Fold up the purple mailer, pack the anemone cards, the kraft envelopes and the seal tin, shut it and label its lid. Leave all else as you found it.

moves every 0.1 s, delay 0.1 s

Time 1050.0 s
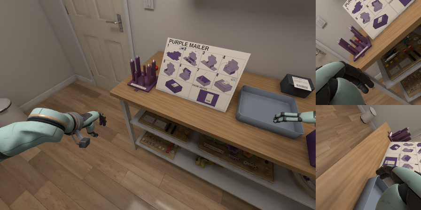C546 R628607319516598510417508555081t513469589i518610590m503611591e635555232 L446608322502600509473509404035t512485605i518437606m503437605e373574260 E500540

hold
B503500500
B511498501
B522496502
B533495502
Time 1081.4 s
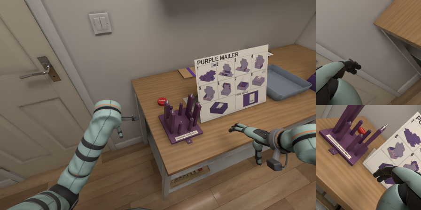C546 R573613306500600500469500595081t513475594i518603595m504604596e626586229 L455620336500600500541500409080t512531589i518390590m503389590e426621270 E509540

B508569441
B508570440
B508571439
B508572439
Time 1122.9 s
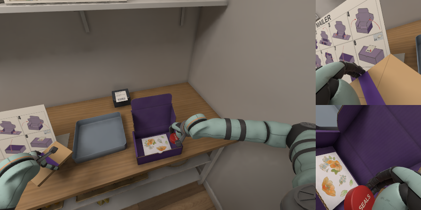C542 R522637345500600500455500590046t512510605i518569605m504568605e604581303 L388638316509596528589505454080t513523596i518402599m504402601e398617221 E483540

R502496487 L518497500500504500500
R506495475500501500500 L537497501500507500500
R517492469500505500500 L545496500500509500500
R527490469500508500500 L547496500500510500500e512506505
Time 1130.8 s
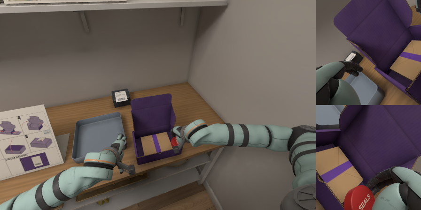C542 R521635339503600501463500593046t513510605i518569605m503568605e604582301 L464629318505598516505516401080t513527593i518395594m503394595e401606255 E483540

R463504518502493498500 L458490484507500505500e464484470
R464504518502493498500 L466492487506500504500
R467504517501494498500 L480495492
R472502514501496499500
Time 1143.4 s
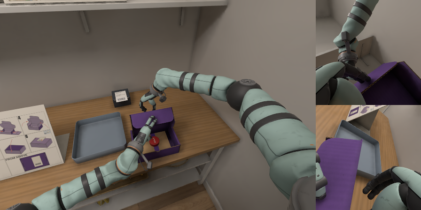C542 R491620374513599497403513522030t512518604i517561605m503561605e563561327 L496626350536552577478585452080t513511603i518420607m504411605e416610262 E483540

Li499504500
hold
Li499503500m499502500
Lm499502501
hold
Lm499502501
Li500504501
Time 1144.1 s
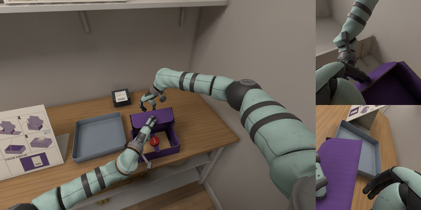C542 R491620374513599497403513522030t512518604i517561605m503561605e563561327 L496626350536552577478585452080t513511603i517420606m503410605e416610262 E483540

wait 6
Lm500503500
Li500503500
hold
hold
Li500503501
Li500504501
hold
hold
hold
Li499503500
hold
hold
Li500503501m500502501
Li500504501
Li500504501
hold
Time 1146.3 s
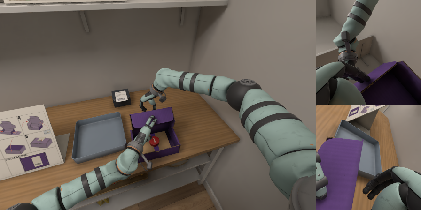C542 R491620374513599497403513522030t512518604i517561605m503561605e563561327 L495626350536552577478585452080t513511603i518420606m504410605e416610262 E483540

Lm500502500
hold
hold
Li500503500
hold
hold
hold
Li500504501
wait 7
Lm499503500
Li499504500
hold
Li499503501
R497499494 L497501496497499502500i499504501m500502501
R494500488500499501500 L493502490494498503500
R495502485 L494504486493498503500
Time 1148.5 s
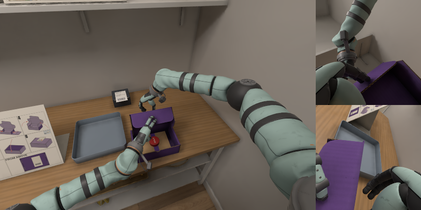C542 R490620372513599497403513522030t512518604i517561605m503561605e563561326 L495627348535555576477584450080t513511603i517420606m503410605e415609261 E483540

R500506485500500501500 L499506486494499503500i500503500
R503510487500501502500 L502507485494499502500
R503514489500502503500 L503508484493500502500
R504517491501502503500t502499500 L504511483493500503500i501492499
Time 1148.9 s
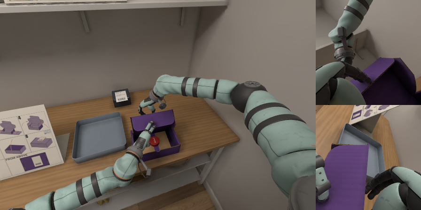C542 R490624367510599498403511522030t510518604i517561605m503561605e567562326 L495630342531563571475578443080t513511603i517423606m504409605e413610259 E483540

R503518493501503503500t503499501e506508498 L504514483494500503500i501489498m499504501
R502518495500503503500t504498501 L504516484496500502500i501490498m499505501
R501517497500502503500 L504517486497500501500e502505494
R501513496501502503500t504498500 L503517488m499505501
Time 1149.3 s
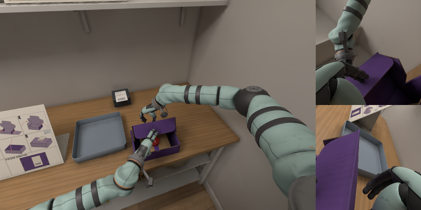C542 R491632365506600498404506526030t511519605i517561605m503561605e570565325 L496636335529568567473573438080t513511603i518412605m504410605e412612257 E483540

R502508495501502502500 L502516491
R502504495t503498500 L501511494
R500501497500501501500
Lm498501500
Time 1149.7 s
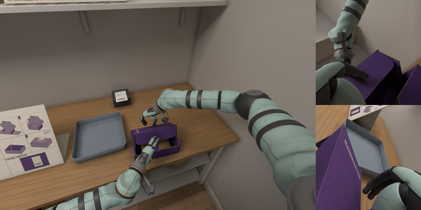C542 R491635363504600499404504528030t513518604i517561605m503561605e572568324 L497641332529568567472573437080t513511603i518411604m504413606e413614254 E483540

L499500500m498500500
R500499499 Lm498499500
R500500498 L499503498498500500500
R500502496501502501500t502498501 L499507495m498499500
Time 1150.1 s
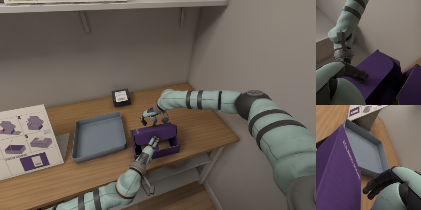C542 R491635363503600499404503528030t513518604i517561605m503561605e572568324 L497642332529569566472573437080t513511603i518411604m504412605e414615253 E483540

R500503494 L499510494m498499500
R501504494500502502500 L500511495
R501505494500502502500 L500513495499500501500
R501505494 L500515496m498499500e504502498
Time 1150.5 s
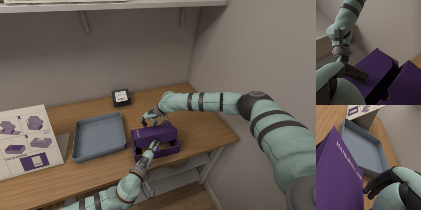C542 R491637362501600500405501531031t512518605i517561605m503561605e573569323 L497647329529570566472572436080t513511603i518411604m504412605e414616251 E483540

R502505494501501501500 L500514497e504502499
R503505495 L499512497m498498500
R503505497t503498500 L499508497
R503504497 L500502497499499500500
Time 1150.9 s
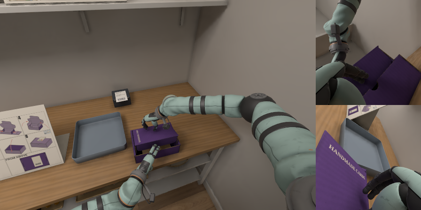C542 R492639360500600500405500532030t513519605i517561605m503561605e575570322 L498653328529570565471571436080t513511603i518411604m503411605e416617250 E483540

R504505497 L501499496
R504506497t502496500 L501498494m498497500
R504506497t502494500 L499495490m498495500
R504506498 L496492486
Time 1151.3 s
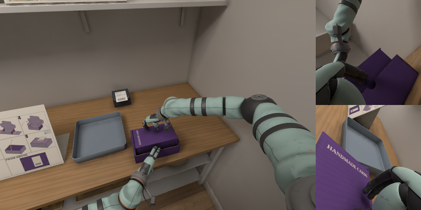C542 R493641359500600500405500532027t514522604i517561605m503561605e576571322 L498653326529571565472571435080t513511603i518411604m503413606e416618249 E483540

R503505498t501491501 L494490484m499495499
R502503498 L494490484m500498499
R502502499t500494501 L496493488m502501499
Rt499495501 Lm502502500
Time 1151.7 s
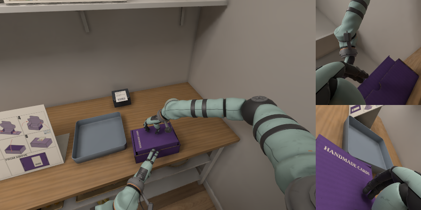C542 R494643359500600500405500532031t515517604i517561605m503561605e577572321 L496650320528571565472571435080t513511603i518411604m502408605e412619244 E483540

hold
L500499499
Rt498498501
R501502498 L498495496e495497502
R501505497 L496490492
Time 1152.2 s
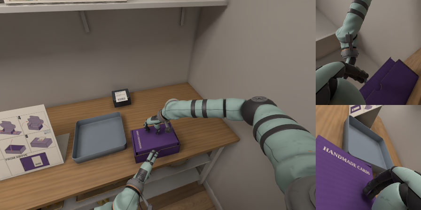C542 R495644359500600500405500532033t514515605i517561605m503561605e577572321 L496649319529571565472571435080t513511603i518411604m503410605e411619243 E483540

R501506498t498499500 L495488489
R500506499t499499500 L494488488
R500505499t499500500 L496491492
R500505498 L498496497
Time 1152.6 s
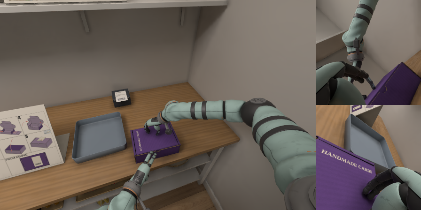C542 R495646359500600500405500532033t513515605i517561605m503561605e577574321 L493645315529571565472571435080t513511603i518411604m504410605e407617242 E483540

hold
R501503499t500502499
hold
hold
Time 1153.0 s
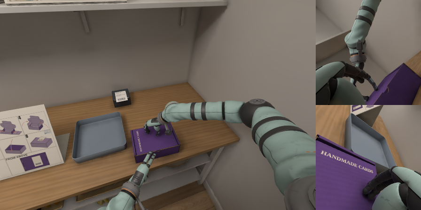C541 R495647359500600501405500532033t512515605i517561605m503561605e576574321 L493644314529571565472571435080t513511603i518411604m504410605e407617242 E483540

hold
Rt501508499i500497500m500499500
Rt501515497i500492499m500496499
Rt502520495i500488498m500494499 L501499500
Rt500495501i500501501m500501501
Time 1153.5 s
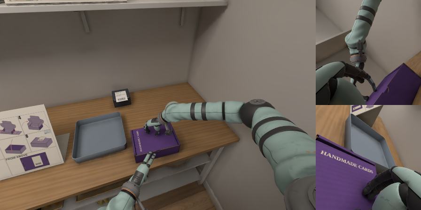C541 R495647359499600501405499532028t513520604i517560605m503561605e576575321 L493644314529571565472571435080t513511603i518411604m504410605e407617242 E483540

Ri500504501 L501499499
Rt499487503i500508501m500505501
Ri500508501
R500499499t500502500i500501501m500498501 L495498499499499500500t500491502i500502501m500504500
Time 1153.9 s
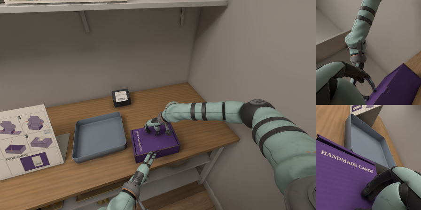C541 R495647359499600501405499532026t513520604i517557605m503559604e577575321 L493644314529571565472571435080t513511603i518411604m504410605e407617242 E483540

R499489499t501513497i500495499m500497500 L481495498497497501500t500486501i500508501m500510500
R502478500500501501500t502528491i500483495m500491498 L469491496494495501500t500484501i500510501m500512500e478490493
R515473502503503505500t504537482i499475490m501487495 L461489494493493501500t500488500i500512500m500512500e474486491
R527477503506505508500t499491503i500505502m500501501 L458489493493492502500t500490500i500511500m500512500e473484488
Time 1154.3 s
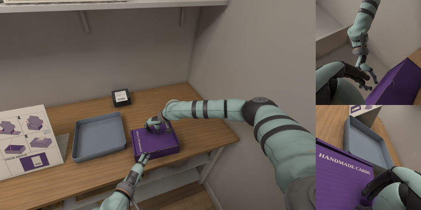C542 R495643358499600500406499533011t514531602i518552604m503556604e579572321 L486643313525574562474567431067t513498605i518419606m504419605e402615239 E483540

R537484505507508511500 L457489493492491502500t500494500i500511500m500511500e474483487
R541491507507509513500t500481506i501508503 L457489494492491502500t500492500i500504500m500502500e474481488
R534495506506507511500i501504501 L465490496494493502500t499500500m500501500e480484491
R516498503 L483495498t500498500i500502500m500501500e491492496
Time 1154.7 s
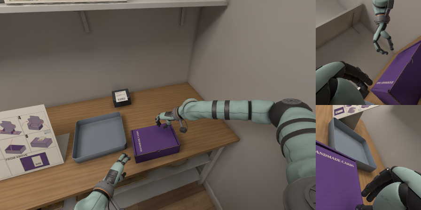C542 R509636362484598511411481542018t513525604i517556605m503556605e595569314 L467639311516582555482558420045t513488605i518431606m504431605e390608234 E483540

R503500501501501501500 Lt501484497i500513499m500508499
L498499500t500501500i500503500m500503500
Lt500504500
hold
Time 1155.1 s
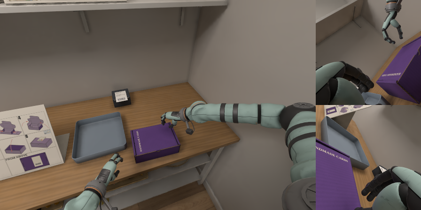C542 R513636363480597515413476544022t513522604i518557606m503557605e599569311 L462638310513583554483555418030t513480604i518438605m504435605e387605233 E483540

hold
R496499497499499498500 L506500499501501500500
R490501497498498496500 L512502499502502500500
R502499500500501501500 L498499498500499500500
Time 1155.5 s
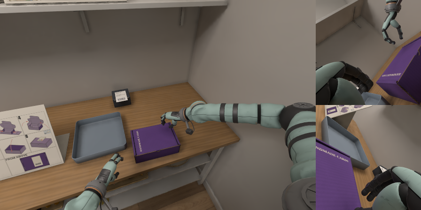C542 R513636363481597514413476544022t513522604i518557606m503557605e598569311 L462638310513583554483556419041t513488604i518434605m504434605e388606233 E483540

R524496504505505508500 L473493496495495501500
R538494506508508512500 L459489494493492502500e476476490
R542494506508509513500 L457489493492491502500e476473491
R542494507508509513500 L459489494493492502500e479473491
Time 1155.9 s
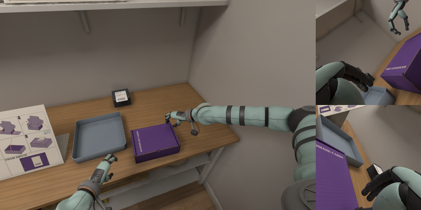C542 R521635364474594520418468547022t513522604i518557606m503557605e604569306 L455636309509586550487551415042t513488604i518434605m504434605e383602230 E483540

R541495508509509513500 L463490495493493502500
R541495508509509513500 L475494497495495501500
R541495508508509513500 L490497499
R541495507508509513500
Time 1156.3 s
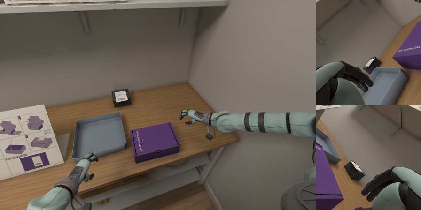C541 R536633368462586534431449551022t513522604i518557606m503557605e612565300 L440633307503590543494543410042t513488604i518434605m504434605e375591227 E483540

R539496507508509513500
R527497504506506509500
R511498501
hold
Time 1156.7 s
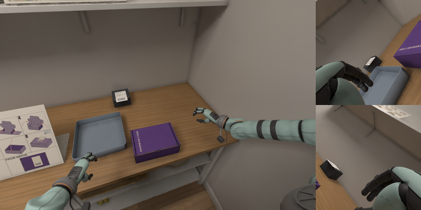C542 R553631372452573549450431552022t513522604i518557606m503557605e615567294 L439633307502591542495542410042t513488604i518434605m504434605e375591226 E483540

hold
hold
hold
L500499498
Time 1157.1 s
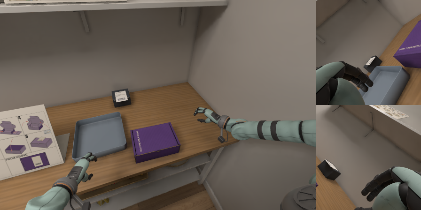C542 R554631372452572550450431552022t513522604i518557606m503557605e616567294 L439633307502591542495542410042t513488604i518434605m504434605e375591226 E483540

L499499498
hold
hold
hold
B502501505
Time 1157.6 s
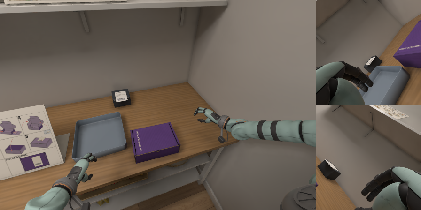C542 R554631372452572550450431552022t513522604i518557606m503557605e616567294 L439633307502591542495542410042t513488604i518434605m504434605e375591226 E483540

B507505517
L499499499 B513509531
B519513544
B524517556
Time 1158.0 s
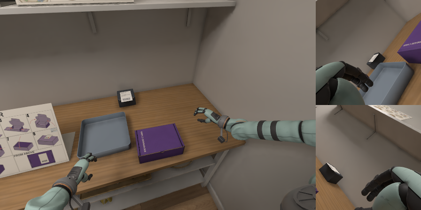C541 R553631373451572550450430552022t513522604i518557606m503557605e614567296 L438632308502590543495543410042t513488604i518434605m504434605e373591227 E483540

B528519565
B529521570
B530522571
B529521570
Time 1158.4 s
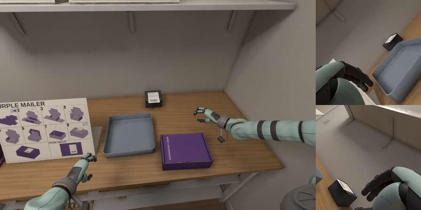C542 R553631372452572550450431552022t513522604i518557606m503557605e615567293 L438633307502591542495542409042t513488604i518434605m504434605e375591225 E483540

B527519565
B523517556
B519513545
B514509533
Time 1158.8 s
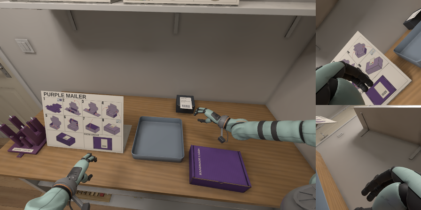C542 R554631372452572550450431552022t513522604i518557606m503557605e617567293 L439633306503591542495542409042t513488604i518434605m504434605e376591225 E483540

B508505518
hold
hold
hold
